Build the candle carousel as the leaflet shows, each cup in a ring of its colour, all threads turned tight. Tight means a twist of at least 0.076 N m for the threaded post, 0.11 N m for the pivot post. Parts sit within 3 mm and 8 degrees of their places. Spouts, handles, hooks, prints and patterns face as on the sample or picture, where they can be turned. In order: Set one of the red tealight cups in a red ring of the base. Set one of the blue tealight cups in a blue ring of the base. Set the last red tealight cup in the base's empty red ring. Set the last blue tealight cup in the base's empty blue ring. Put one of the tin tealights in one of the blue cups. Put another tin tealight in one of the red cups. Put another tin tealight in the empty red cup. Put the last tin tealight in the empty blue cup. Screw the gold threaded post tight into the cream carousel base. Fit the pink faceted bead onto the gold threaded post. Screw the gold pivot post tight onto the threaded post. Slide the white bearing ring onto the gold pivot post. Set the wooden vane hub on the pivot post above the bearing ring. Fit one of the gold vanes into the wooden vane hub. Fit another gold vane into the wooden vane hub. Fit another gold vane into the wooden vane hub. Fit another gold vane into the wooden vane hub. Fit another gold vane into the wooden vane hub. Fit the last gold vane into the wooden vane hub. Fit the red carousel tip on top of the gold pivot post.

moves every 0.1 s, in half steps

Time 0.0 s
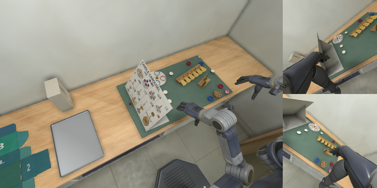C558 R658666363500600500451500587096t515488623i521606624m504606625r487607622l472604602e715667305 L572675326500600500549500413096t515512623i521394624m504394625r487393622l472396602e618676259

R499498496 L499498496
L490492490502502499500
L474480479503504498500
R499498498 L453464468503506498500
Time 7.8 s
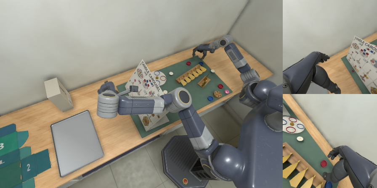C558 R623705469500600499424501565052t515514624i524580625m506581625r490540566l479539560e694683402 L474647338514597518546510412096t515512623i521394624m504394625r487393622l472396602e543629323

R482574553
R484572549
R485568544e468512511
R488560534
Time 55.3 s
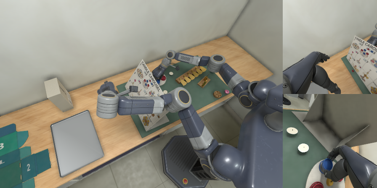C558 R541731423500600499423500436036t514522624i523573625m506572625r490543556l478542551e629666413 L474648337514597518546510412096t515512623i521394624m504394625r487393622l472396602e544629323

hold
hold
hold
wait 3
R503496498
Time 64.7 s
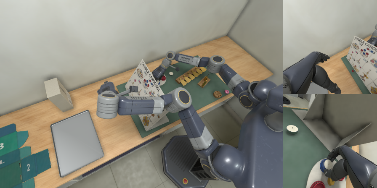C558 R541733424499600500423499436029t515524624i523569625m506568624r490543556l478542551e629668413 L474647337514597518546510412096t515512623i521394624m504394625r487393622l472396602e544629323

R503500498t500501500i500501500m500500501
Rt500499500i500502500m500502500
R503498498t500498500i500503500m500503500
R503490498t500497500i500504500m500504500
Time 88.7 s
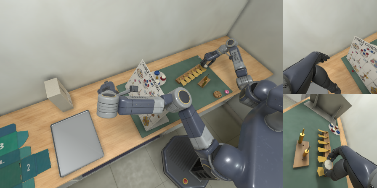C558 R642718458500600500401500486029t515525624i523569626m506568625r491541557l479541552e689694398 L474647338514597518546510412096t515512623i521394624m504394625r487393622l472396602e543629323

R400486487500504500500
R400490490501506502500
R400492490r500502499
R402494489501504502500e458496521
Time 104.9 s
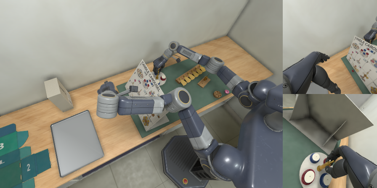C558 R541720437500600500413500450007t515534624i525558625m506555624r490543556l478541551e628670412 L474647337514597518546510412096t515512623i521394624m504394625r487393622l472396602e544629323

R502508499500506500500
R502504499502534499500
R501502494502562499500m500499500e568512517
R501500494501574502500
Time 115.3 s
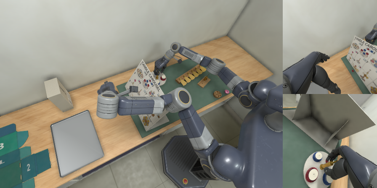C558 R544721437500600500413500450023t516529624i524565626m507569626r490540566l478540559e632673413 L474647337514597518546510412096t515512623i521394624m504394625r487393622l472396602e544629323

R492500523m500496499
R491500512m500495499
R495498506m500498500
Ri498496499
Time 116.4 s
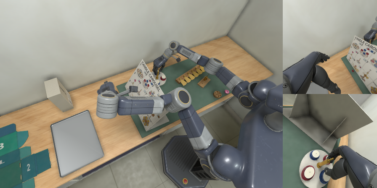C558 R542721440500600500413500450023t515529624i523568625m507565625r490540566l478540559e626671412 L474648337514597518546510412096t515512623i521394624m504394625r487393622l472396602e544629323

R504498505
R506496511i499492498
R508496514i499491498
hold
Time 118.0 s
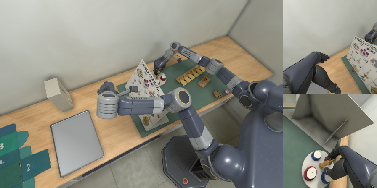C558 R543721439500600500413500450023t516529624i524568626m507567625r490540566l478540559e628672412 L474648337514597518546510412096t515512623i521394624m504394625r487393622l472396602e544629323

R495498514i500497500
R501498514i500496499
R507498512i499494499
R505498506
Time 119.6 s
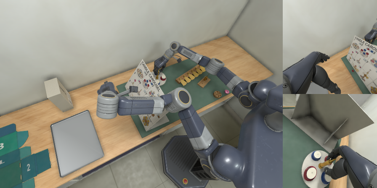C558 R543721439500600500413500450023t515529624i524568626m506566625r490540566l478540559e628672412 L474648337514597518546510412096t515512623i521394624m504394625r487393622l472396602e544629323

R495498514
R501498514i500495499
R506498511m500501500
R505498506i499493498
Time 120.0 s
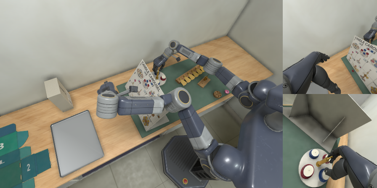C558 R542721442500600500413500451024t515528624i525570626m506565625r490540566l478540559e625670411 L474648337514597518546510412096t515512623i521394624m504394625r487393622l472396602e544629323

R485498484i499492498
R468498461i499492498
R482498463
R509498478i500502501
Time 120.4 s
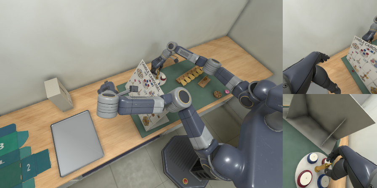C558 R538721437500600501413500451022t513526624i523562624m506566625r490540566l478540559e623671410 L474647338514597518546510412096t515512623i521394624m504394625r487393622l472396602e544629323

R514498479t502502500i500503501
R512500476t504503500i500503501
R523498488e524504509
R537498502t504506499
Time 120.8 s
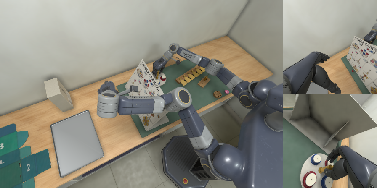C558 R542721434500600500413500450023t515527625i524565625m506566625r490540566l478540559e630673412 L474647338514597518546510412096t515512623i521394624m504394625r487393622l472396602e544629323

R529498508t501502500
Rt499500500
R504500499m500496499
Rt499499500
Rm500495499
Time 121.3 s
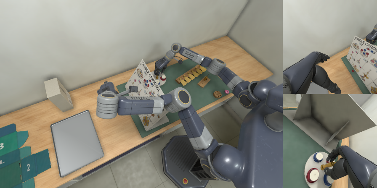C558 R545721435499600500413500450023t515528624i524565625m506569626r490540566l478540559e633674413 L474648337514597518546510412096t515512623i521394624m504394625r487393622l472396602e544629323

Rm500494499
hold
Rm500493498
R504500502m500493498
R498498514m500493498
R494498525m500492498
R492498523m499492497
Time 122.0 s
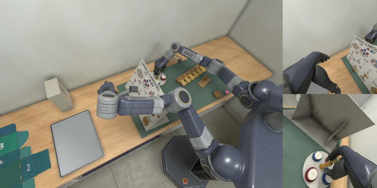C558 R544721438500600500413500450023t515528624i524565626m507567626r490540566l478540559e630672413 L474647337514597518546510412096t515512623i521394624m504394625r487393622l472396602e544629323

R494498515m499492497
R496498515
R501498514i499496499m500502501
R505498514i499494499m500505502
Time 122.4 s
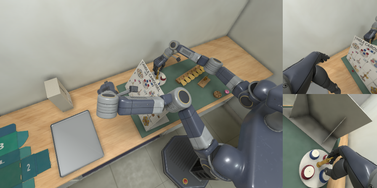C558 R542721441500600500413500450021t515528624i524570626m506560624r490540566l478540559e625670411 L474648337514597518546510412096t515512623i521394624m504394625r487393622l472396602e544629323

hold
R485498484i499492498
R468498461
R482498463i500496499
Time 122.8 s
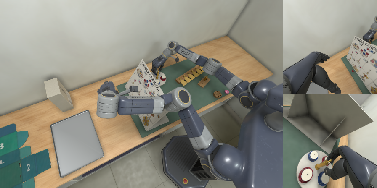C558 R539721438500600500413500450020t515528624i523563625m506565625r490540566l478540559e623670410 L474647338514597518546510412096t515512623i521394624m504394625r487393622l472396602e544629323

R507498480i501502501
R513500480t502503500
R512500476
R523498488t504505499i500501500e527504510
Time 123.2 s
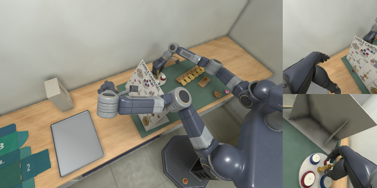C558 R541721435500600500413500451025t513524625i524564626m506565625r490540566l478540559e628673412 L474647338514597518546510412096t515512623i521394624m504394625r487393622l472396602e544629323

R536496505t503506499
R524498522
R502500526t499500500
R491500522t499499500
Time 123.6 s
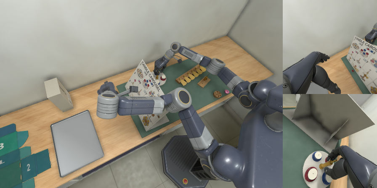C558 R544721438499600500413500450022t516530624i524566626m506568626r490540566l478540559e630672413 L474647337514597518546510412096t515512623i521394624m504394625r487393622l472396602e544629322

R491498514m500496498
R495498514
R501500514i499496499m501500500
R505498514i499495499m500501501
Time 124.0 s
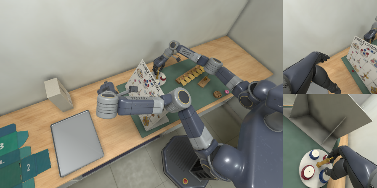C558 R542721441500600500413500450023t515529624i524569626m506565625r490540566l478540559e625670411 L474648337514597518546510412096t515512623i521394624m504394625r487393622l472396602e544629323

R506498508i499494498
R487498482i499493498
R469500458i499492498
R482498463
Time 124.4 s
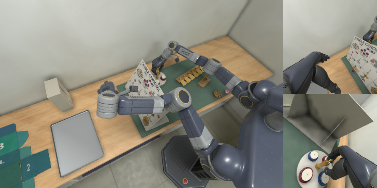C558 R540721440500600500413500451021t515529624i523564625m506566626r490540566l478540559e623670410 L474648338514597518546510412096t515512623i521394624m504394625r487393622l472396602e544629323

R507498480i500501501
R513498480i500503501
R512498476t503503500
R523498488t504505500
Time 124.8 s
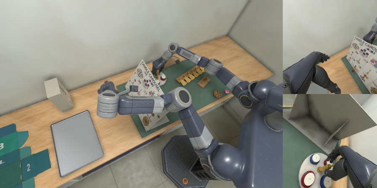C558 R541721435500600500413500451026t513524625i523565625m506566626r490540566l478540559e628673412 L474647338514597518546510412096t515512623i521394624m504394625r487393622l472396602e544629323

R536498505e530502510
R523500520
R500500527t499500500
R491500522t499499500
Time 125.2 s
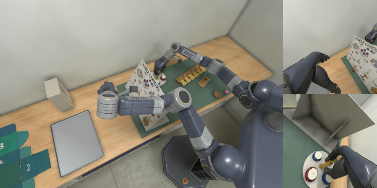C558 R544721438500600500413500450022t516530625i524566625m506568626r490540566l478540559e630672412 L474647337514597518546510412096t515512623i521394624m504394625r487393622l472396602e544629323

R492498513i500499500m500496498
R497498512m500498499
R501498514m500499500
R505498514i499495499m500501500
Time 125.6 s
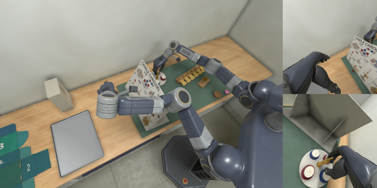C558 R542721441500600500413500450023t515529625i524569626m506565625r490540566l478540559e625670411 L474648337514597518546510412096t515512623i521394624m504394625r487393622l472396602e544629323

R506498508i499493499m500501500
R487498482i499492498
R467498460i500492498
R481498462
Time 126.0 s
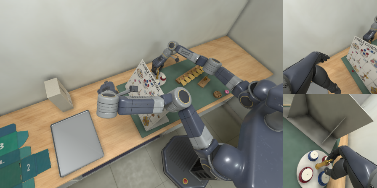C558 R539721438500600500413500451020t515529625i523562625m506566625r490540566l478540559e623670410 L474647338514597518546510412096t515512623i521394624m504394625r487393622l472396602e544629323

R507498480i500502501
R514500489i500503501
Rt504503499
Rt504503499
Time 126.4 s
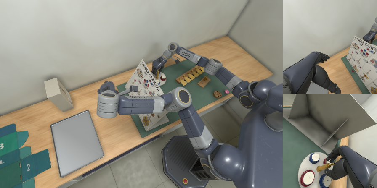C558 R540721437500600500413500451023t513526625i523564625m506566625r490540566l478540559e626672411 L474647338514597518546510412096t515512623i521394624m504394625r487393622l472396602e544629323

Rt504503499i500501500
Rt503504499
hold
Rt502505499
Rt502506499
R500496493
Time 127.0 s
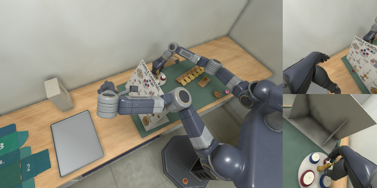C558 R540721436500600500413500451024t515526624i523565625m506566625r490540566l478540559e626672411 L474647338514597518546510412096t515512623i521394624m504394625r487393622l472396602e544629323

R501496484t502506499
R504494479t503507499
R522494489t503508499
R536496505t502509499e531500512
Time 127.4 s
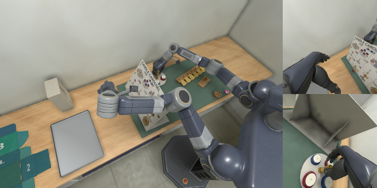C558 R542720434500600500413500450021t517529624i523565625m506566625r490540566l478540559e630674412 L474647338514597518546510412096t515512623i521394624m504394625r487393622l472396602e544629323

R524500519t500503500
R500498527t498497500
R492500523t498495501m500496499
R492500513m500496499
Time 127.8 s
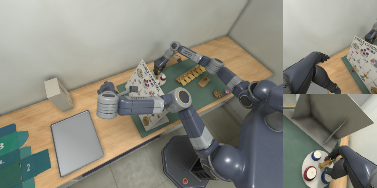C558 R543721439500600500413500450022t516530624i524568626m506566625r490540566l478540559e628671412 L474648337514597518546510412096t515512623i521394624m504394625r487393622l472396602e544629323

R495498514
R501498514i499495499
R505498514i499494499
R506498508i499493499
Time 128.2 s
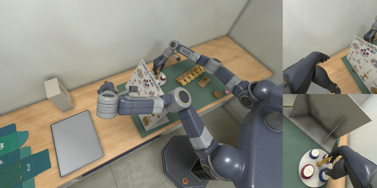C558 R542721442499600500413500450024t515528625i524570626m506565625r490540566l478540559e625670411 L474648337514597518546510412096t515512623i521394624m504394625r487393622l472396602e544629323

R486498485i499492498m500501500
R468500461i499492498
R482500463
R509498478i501502501
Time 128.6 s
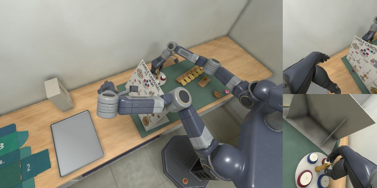C558 R539721437500600500413500451023t513526625i523562624m506566625r490540566l478540559e624671410 L474647338514597518546510412096t515512623i521394624m504394625r487393622l472396602e544629323

R514498479i501503501
R510498477t503503499
R523498488t503505499
R536498505t502506499i500501500
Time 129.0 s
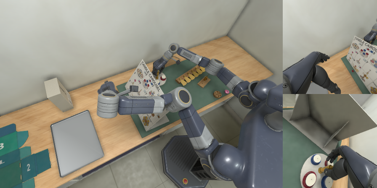C558 R542721434500600500413500450023t515527624i524565625m506566625r490540566l478540559e630674412 L474647338514597518546510412096t515512623i521394624m504394625r487393622l472396602e544629323

R524500522t501502499
R500498527t500499500
R492498523m500496499
R491500514m500495499
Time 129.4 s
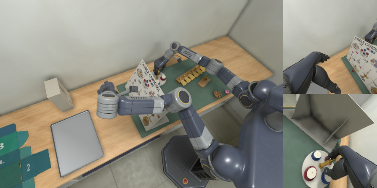C558 R544721439500600500413500450024t516529624i525568626m506567625r490540566l478540559e628672412 L474648337514597518546510412096t515512623i521394624m504394625r487393622l472396602e544629323

R495498514m500498500
R501498514i499495499
R505498514m500501500
Ri499493499
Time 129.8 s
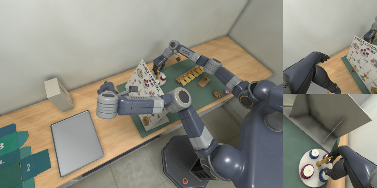C558 R542721442500600500413500450024t516528624i524570626m506565625r490540566l478540559e624670411 L474648337514597518546510412096t515512623i521394624m504394625r487393622l472396602e544629323

R487498482i499492498
R468500461i499491498
R482498463i499495499e497500500
R509498478i500502500
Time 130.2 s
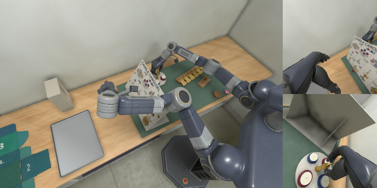C558 R539721437500600500413500451022t514526624i523561624m506566625r490540566l478540559e624671410 L474648338514597518546510412096t515512623i521394624m504394625r487393622l472396602e544629323

R514498479t501503500i500504501
R510498477t502504500
R522498489
R535498506t502506499
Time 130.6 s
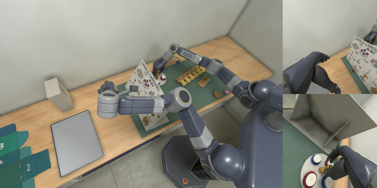C558 R542721434500600500413500450023t515527625i523565625m506566625r490540566l478540559e630673413 L474647338514597518546510412096t515512623i521394624m504394625r487393622l472396602e544629323

R524500522t501502499
R502500526t500499500
R492500523m500496499
R491498514i500499500m500495499
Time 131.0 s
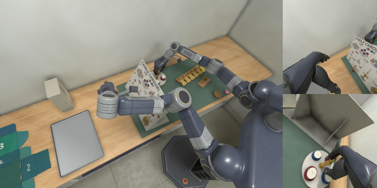C558 R544721439500600500413500450024t515529624i524568626m506567625r490540566l478540559e628672412 L474647337514597518546510412096t515512623i521394624m504394625r487393622l472396602e544629323

R495498514m500498500
R501498514i500495499
R505498514
R508498511i499493499
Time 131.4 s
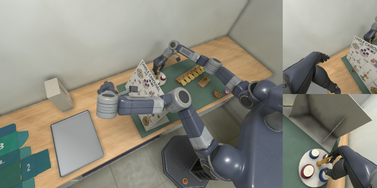C558 R542721442500600500413500450024t515528624i525570626m507565625r490540566l478540559e624670411 L474648337514597518546510412096t515512623i521394624m504394625r487393622l472396602e544629323

R509498506i499492498
Ri499491498
Ri499491498
Ri499491498
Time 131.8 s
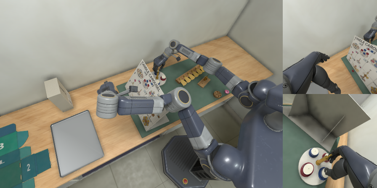C558 R543721443499600500413500451023t515528624i524568626m507565625r490540566l478540559e624670411 L474648337514597518546510412096t515512623i521394624m504394625r487393622l472396602e544629323

R508498497i499491498
Ri500492498
hold
hold
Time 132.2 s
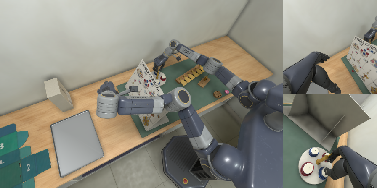C558 R543721444499600500413500451020t515528625i523562625m507565625r490540566l478540559e624670411 L474648338514597518546510412096t515512623i521394624m504394625r487393622l472396602e544629323

hold
R483496470i500498499
R464496449
R480496453i501503501
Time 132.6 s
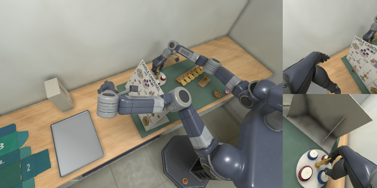C558 R539721439500600500413500451019t515528625i523559624m506565625r490540566l478540559e623670410 L474647338514597518546510412096t515512623i521394624m504394625r487393622l472396602e544629323

R508496477i501504501
R513498480i501505502
R510500477t502503500i500504501e518504507
R523498488t503504499
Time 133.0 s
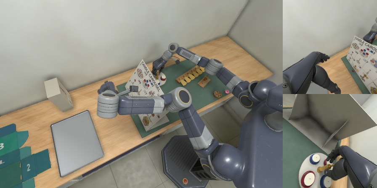C558 R541721435500600500413500451025t513525625i524564625m506565625r490540566l478540559e628672412 L475647338514597518546510412096t515512623i521394624m504394625r487393622l472396602e544629323

R536496505t503505499
R524498522t501502499
R500500527
R492502523t499499500
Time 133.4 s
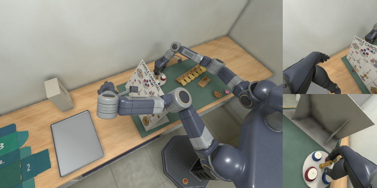C558 R544720437499600500413499450023t516529624i523565625m507569627r490540566l478540559e630672413 L474647337514597518546510412096t515512623i521394624m504394625r487393622l472396602e544629323

R492500516
R496498515
R501498514i499495499
R505498514i499494499
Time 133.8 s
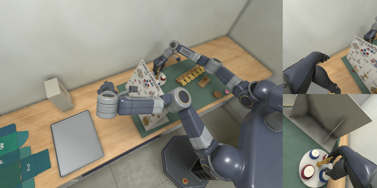C558 R542721441500600500413500450024t515528624i524570626m506565625r490540566l478540559e625670411 L474648337514597518546510412096t515512623i521394624m504394625r487393622l472396602e544629323

R506498508i499493499
R485498484i499492498
R468498461i500492498
R482498463
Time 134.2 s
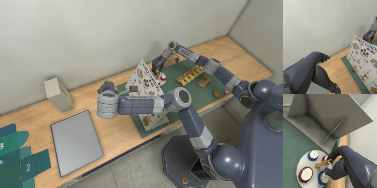C558 R539721439500600500413500451020t515528624i523562624m506565625r490540566l478540559e623670410 L474647338514597518546510412096t515512623i521394624m504394625r487393622l472396602e544629323

R509498478i501502501
R514500479i500503501
R510500477t503502500i500503501
R523498490t503504500
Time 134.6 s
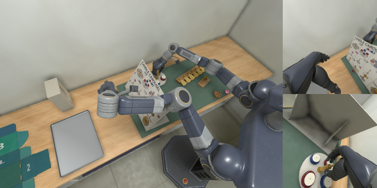C558 R541721435500600500413500451025t513525625i524564625m506565625r490540566l478540559e628673412 L475647338514597518546510412096t515512623i521394624m504394625r487393622l472396602e544629323

R535498506t503505500i500501500e530502510
R523498520
R502498526t499500500
R492500523t499499500
